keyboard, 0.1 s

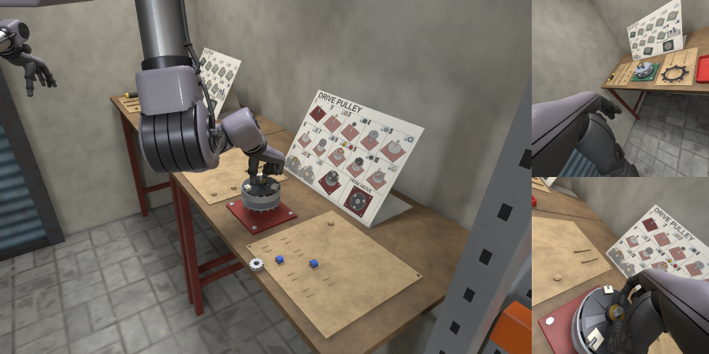R -6 494 825, -3 100 -2, 61 3 79, 12, tips 16 26 109, 22 63 109, 5 45 65, -12 42 57, -28 40 52. L -776 334 1184, 0 100 0, -6 0 -100, 96, tips 15 12 123, 26 -105 124, 5 -106 125, -16 -106 122, -40 -102 103. Base. Camera 594, 0 50 87, 100 0 0

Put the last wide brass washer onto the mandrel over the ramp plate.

R> f1 x3 thumb 0 -3 2 index 0 2 1
